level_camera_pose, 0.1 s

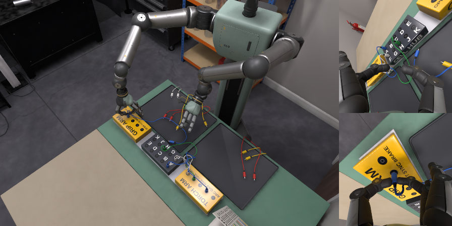R -257 1198 867, 7 98 -20, 97 -3 23, 7, tips 0 -15 129, 23 79 145, 0 10 132, -23 78 145. L 49 1124 730, -50 59 -63, -6 71 70, 23, tips 0 21 129, 23 -102 129, 0 -19 131, -23 -103 129. Base. Camera 1271, -1 81 59, 100 1 0
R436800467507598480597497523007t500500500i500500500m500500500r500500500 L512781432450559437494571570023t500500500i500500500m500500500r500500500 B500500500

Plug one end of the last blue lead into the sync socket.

R436803467508598481597497523000t500518488m500471476 Lr500500501
